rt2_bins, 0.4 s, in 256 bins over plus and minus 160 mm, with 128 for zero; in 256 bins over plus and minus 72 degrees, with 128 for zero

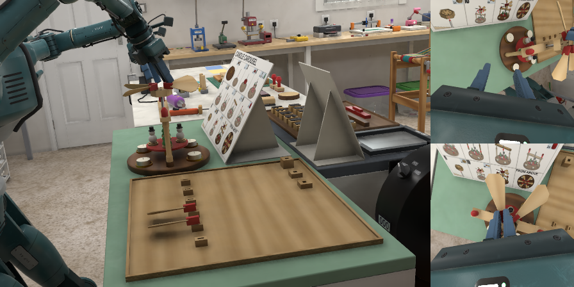R 472 168 238, 41 21 -89, 46 -89 0, 7. L 434 381 213, 25 -51 -82, -44 -82 37, 48. Base. Camera 429 -1167 450, 12 95 -29, 99 -14 -8

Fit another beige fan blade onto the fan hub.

0 128 128 128 128 128 130 255 128 128 128 128 128 128 143 128 128 128
